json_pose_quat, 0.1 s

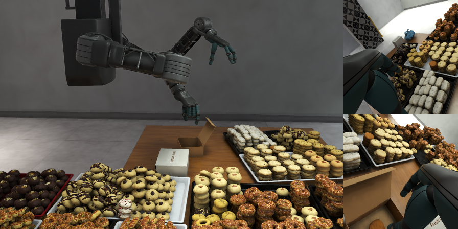R 427 -34 918, 8 6 -100, 60 -80 0, 37, tips 15 11 124, 15 82 125, 6 43 74, -10 40 66. L 589 172 1152, 3 -17 -99, -82 55 -12, 96, tips 15 12 123, 21 -106 124, 4 -106 125, -13 -107 122. Base. Camera 315 -1580 1377, 1 96 -27, 100 -2 -1
{"right": {"position": [0.427, -0.034, 0.918], "rotation": [0.015, -0.948, -0.314, -0.047], "gripper": 0.037, "thumb": [0.015, 0.011, 0.124], "index": [0.015, 0.082, 0.125], "middle": [0.006, 0.043, 0.074], "ring": [-0.010, 0.040, 0.066]}, "left": {"position": [0.589, 0.172, 1.152], "rotation": [0.026, 0.465, -0.881, 0.081], "gripper": 0.096, "thumb": [0.015, 0.012, 0.123], "index": [0.021, -0.106, 0.124], "middle": [0.004, -0.106, 0.125], "ring": [-0.013, -0.107, 0.122]}, "base": [0.000, 0.000, 0.000]}

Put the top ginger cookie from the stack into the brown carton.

{"done": true}
